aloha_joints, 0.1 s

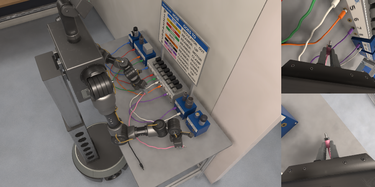R joints 0 12 22 100 6 -89 1, 422 -523 88, 19 -27 -94, -49 -86 15, 14. L joints 19 7 -56 98 -35 -70 126, 417 -58 87, 37 -33 -87, 42 -77 48, 14. Torso joints 936. Base. Camera -49 -907 1437, 26 52 -82, 89 -45 0
[0.335, 0.126, -0.983, 1.705, -0.605, -1.216, 2.203, 0.12, 0.004, 0.204, 0.390, 1.753, 0.103, -1.552, 0.016, 0.12, 0.936, 0.000, 0.000, 0.000]

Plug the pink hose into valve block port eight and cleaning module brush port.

[0.423, 0.085, -1.045, 1.586, -0.591, -1.096, 2.119, 0.00, 0.084, 0.079, 0.551, 1.737, -0.017, -1.537, -0.201, 0.00, 0.936, 0.000, 0.000, 0.000]
